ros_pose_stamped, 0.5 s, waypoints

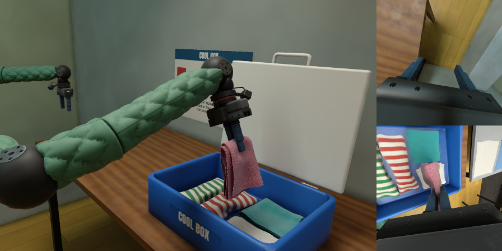R 557 -974 270, -2 -42 -91, -3 -91 42, 7. L 731 298 147, 0 1 -100, 7 100 1, 79. Camera -76 -1317 525, 74 61 -27, 64 -77 3
right_pose: {position: {x: 0.5568, y: -0.9735, z: 0.2698}, orientation: {x: 0.976, y: -0.018, z: -0.008, w: 0.216}}
right_gripper: {position: 0.0071}
left_pose: {position: {x: 0.7306, y: 0.2976, z: 0.1470}, orientation: {x: 0.037, y: 0.999, z: 0.003, w: 0.001}}
left_gripper: {position: 0.0792}

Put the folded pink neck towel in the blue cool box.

right_pose: {position: {x: 0.5266, y: -1.0786, z: 0.2444}, orientation: {x: 0.963, y: -0.067, z: -0.017, w: 0.259}}
right_gripper: {position: 0.0003}
left_pose: {position: {x: 0.7306, y: 0.2979, z: 0.1469}, orientation: {x: 0.037, y: 0.999, z: 0.003, w: 0.001}}
